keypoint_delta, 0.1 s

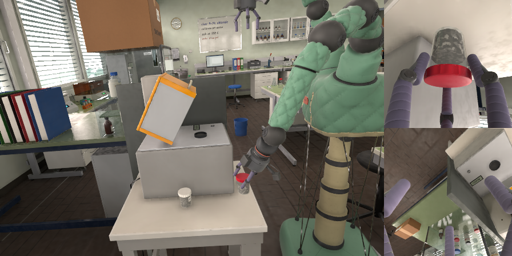R 278 -89 1182, 0 100 0, -18 0 -98, 102. L 165 503 805, -40 87 29, -17 24 -95, 59. Camera 646, -3 31 95, 100 9 0

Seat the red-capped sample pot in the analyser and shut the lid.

R500500500501500504499500496 L501427511500499495482501486
